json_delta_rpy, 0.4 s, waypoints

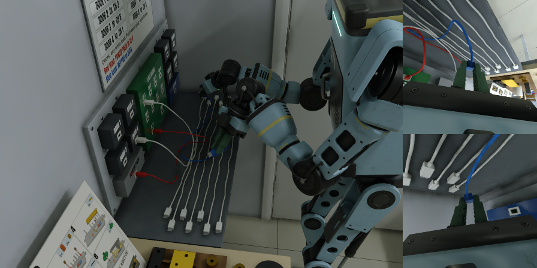R 520 -343 867, 56 -44 -70, 62 79 0, 15. L 407 62 907, 45 35 -82, -61 80 1, 15. Base. Camera 264 961 1630, 17 -79 -59, -98 -17 -5

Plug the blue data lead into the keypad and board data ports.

{"right": {"position": {"x": -6.0, "y": 11.5, "z": 21.7}, "rotation": {"roll": 0.2, "pitch": 0.3, "yaw": 17.4}, "grip": 0.00}, "left": {"position": {"x": 8.3, "y": -122.5, "z": 15.8}, "rotation": {"roll": -0.2, "pitch": -0.8, "yaw": -25.0}, "grip": 0.00}, "base": {"forward": 0.1, "left": 0.0, "turn_left": 0.0}}
